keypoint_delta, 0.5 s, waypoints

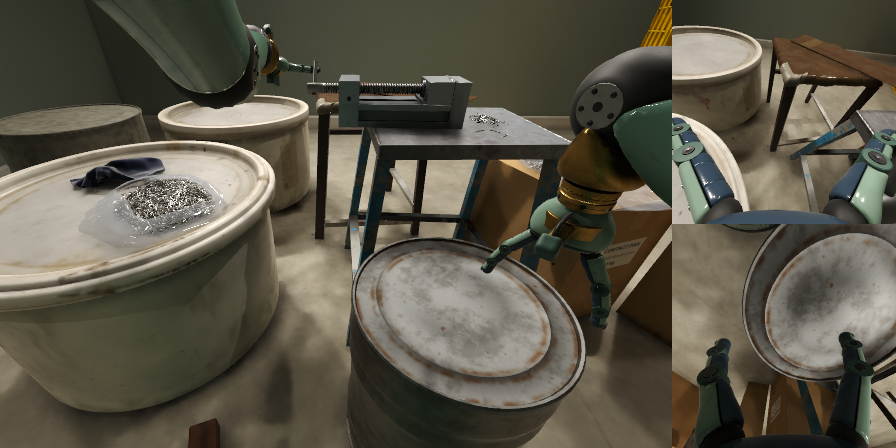R 198 215 212, 0 100 0, -70 0 72, 83, tips 0 -50 96, 0 49 97. L -108 83 724, 17 32 93, 98 -8 -15, 83, tips 0 73 79, 0 -72 81. Head 46 33. Camera 668, 0 54 84, 100 0 0

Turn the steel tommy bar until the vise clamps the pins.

R499500500501500500501500500 L439487447502498500502500501t500503498i500499499 E500500
